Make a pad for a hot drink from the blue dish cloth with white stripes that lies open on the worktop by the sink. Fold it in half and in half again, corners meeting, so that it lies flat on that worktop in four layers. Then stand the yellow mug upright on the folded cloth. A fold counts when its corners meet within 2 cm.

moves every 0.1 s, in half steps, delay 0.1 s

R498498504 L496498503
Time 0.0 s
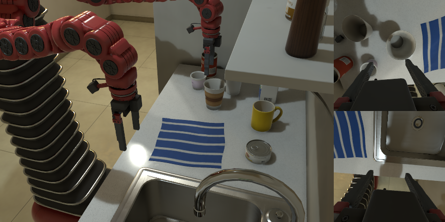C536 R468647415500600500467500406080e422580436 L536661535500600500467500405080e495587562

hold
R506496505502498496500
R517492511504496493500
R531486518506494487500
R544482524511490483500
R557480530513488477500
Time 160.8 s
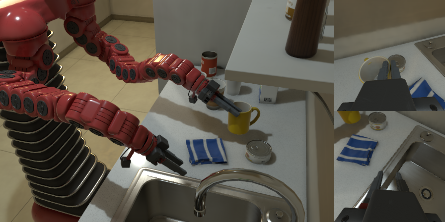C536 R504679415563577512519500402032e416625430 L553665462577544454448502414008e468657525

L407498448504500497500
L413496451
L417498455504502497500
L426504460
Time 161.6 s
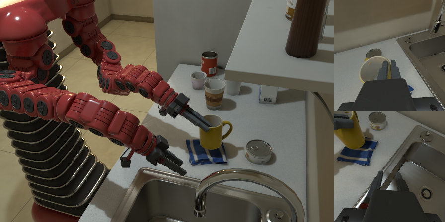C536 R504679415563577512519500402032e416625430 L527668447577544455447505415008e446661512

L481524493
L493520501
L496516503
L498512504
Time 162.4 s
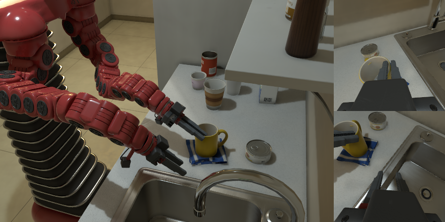C536 R504679415563577512519500402032e416625430 L524675445577544455447505415008e442666511

hold
hold
hold
L501498503
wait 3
L498498504500500500507
hold
hold
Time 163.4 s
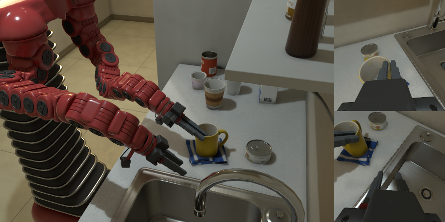C536 R504679415563577512519500402032e416625430 L524675445577544455447505415008e442666511

hold
L497496501499500497516
hold
hold
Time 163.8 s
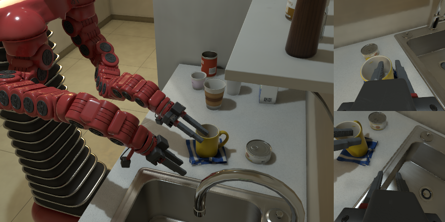C536 R504679415563577512519500402032e416625430 L524675445578544455448506415031e442667511

L498496504500500500500
hold
hold
L501494503
L499478502
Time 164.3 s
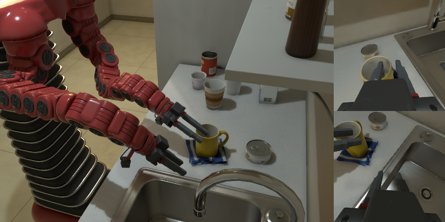C536 R504679415563577512519500402032e416625430 L524675445578544455448506415031e442667511

L498458504
L497438505e512454499
L498428513
L497422530497500501500
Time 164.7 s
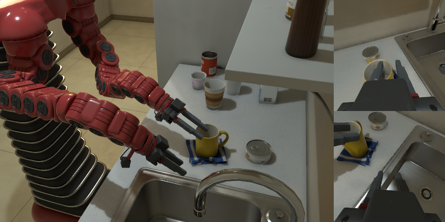C536 R504679415563577512519500402032e416625430 L524670445578544455448506415031e442663510

L495424551496498503500
L493424565494498504500
L494432573494498504500
L494442562
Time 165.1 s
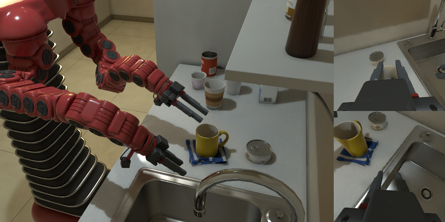C536 R504679415563577512519500402032e416625430 L523657452577544454448503415031e441656512

L496458549497500501500
L497474530
hold
L498494504500498500500
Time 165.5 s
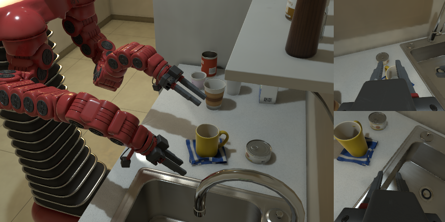C536 R504679415563577512519500402032e416625430 L523649461577543453448500415031e439652514

hold
L498496504
hold
hold
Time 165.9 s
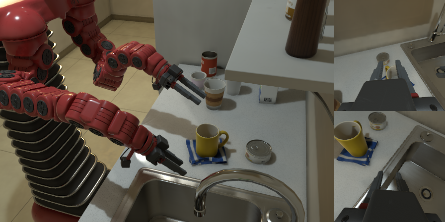C536 R504679415563577512519500402032e416625430 L523648461577544454448501414031e439652514

R500502518500502504493e508520506 Le504500502
R503506530498502508500e517538515 Le504500502
R507508541497504510500e528562525 Le503500504
R506508538497506512489e543578539 Le503500504
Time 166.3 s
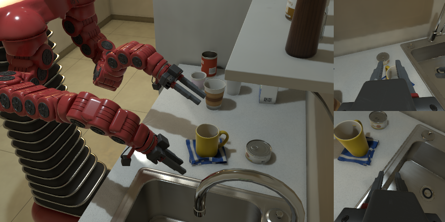C536 R504680417561578512518500402025e417628431 L523648461577544454448501414031e439652514

R506514543497512516500e564584560
R505522549498516521500e577570575
R504526560498516523495e580552588
R504530564498516523500e576536586
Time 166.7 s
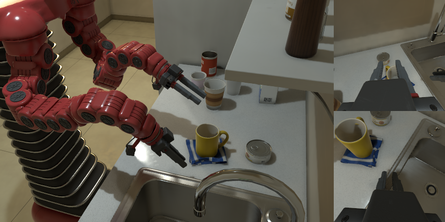C536 R506682424555583507513500401014e426641440 L523648462577544454449501414031e439651514

R508530566498514521500e572530586
R510532563499514515500e564532584
R513532555498514508493e554538591
R513534551498512504500e542540587
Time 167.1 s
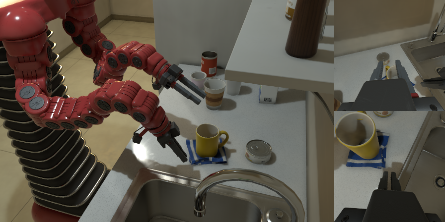C536 R507687434546589502503501400007e437647455 L523648462577544454448501414031e439651514

R510530543498510504500e536534573
R507518528499508502500e523522544
R504506515e510510520
R500500504
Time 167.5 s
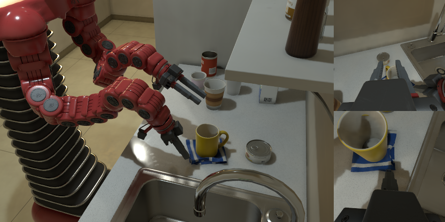C536 R509693442544590499497501400000e444653469 L523648462577544454448501414031e439651514

L497496501
hold
R499498502498498499500
R503506504
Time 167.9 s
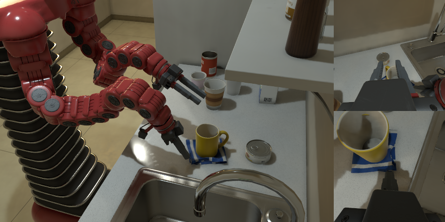C536 R509693442544590499496500400000e444653469 L523648461577544454448501414031e439651514

R505514503498498499500
R508518502e511520501
R508516502e511520501
R508510502e512516497
